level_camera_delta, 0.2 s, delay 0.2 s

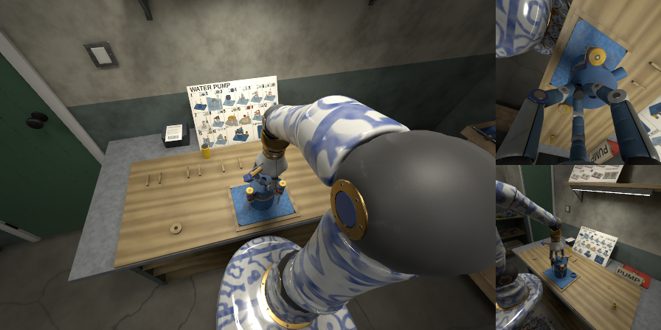R 64 523 361, -2 100 2, -23 -3 97, 12, tips 0 -14 147, 13 8 147, -11 6 146. Base. Camera 705, 0 77 64, 100 0 0

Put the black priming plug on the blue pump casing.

R499512500500500500488t500510495i486490491m511493493 B500500500
